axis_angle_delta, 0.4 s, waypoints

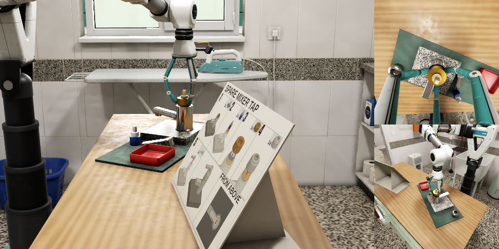R 574 -6 136, 0 0 -100, -51 -86 0, 43, tips 0 -27 199, 25 14 199, -24 13 199. Camera 656 -1568 484, -5 96 -27, 100 5 0

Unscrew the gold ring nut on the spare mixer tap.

position: 0.0 -0.1 0.1; rotation: 0.02 -0.03 -1.00 4.0; gripper: 4.4; thumb: 0.0 -0.1 0.0; index: 0.1 0.0 0.0; middle: -0.1 0.0 0.0
